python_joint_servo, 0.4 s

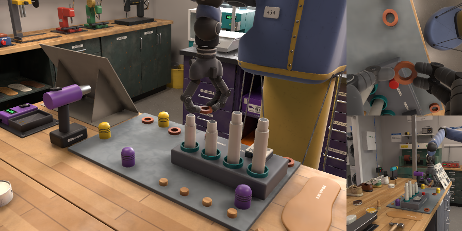R joints 111 27 -115 125 -67 7 30, 592 -66 1011, -1 1 -100, -91 41 1, 34, tips 0 -29 158, 15 28 160, -15 28 160. Torso joints 755. Base. Camera 1459 472 1428, -73 -56 -39, -61 79 0
arm.servo_j([1.935, 0.477, -2.006, 2.184, -1.169, 0.121, 0.516])
arm.gripper.move(0.034)
arm.move_thumb(0.000, -0.029, 0.158)
arm.move_index(0.015, 0.028, 0.160)
arm.move_middle(-0.015, 0.028, 0.160)
torso.move(0.755)
base.move(0.000, 0.000, 0.000)

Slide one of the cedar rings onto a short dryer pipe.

arm.servo_j([1.989, 0.417, -1.995, 1.974, -1.198, 0.258, 0.388])
arm.gripper.move(0.019)
arm.move_thumb(0.000, -0.011, 0.150)
arm.move_index(0.015, 0.012, 0.153)
arm.move_middle(-0.015, 0.012, 0.153)
torso.move(0.756)
